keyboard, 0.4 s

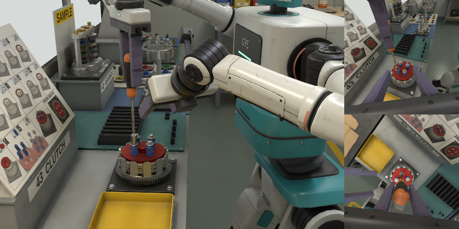R -95 279 925, 1 100 0, -48 0 88, 40. L -29 326 845, -34 60 72, 91 0 42, 65. Base. Camera 549, 0 37 93, 100 0 0

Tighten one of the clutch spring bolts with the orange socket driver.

R> x40
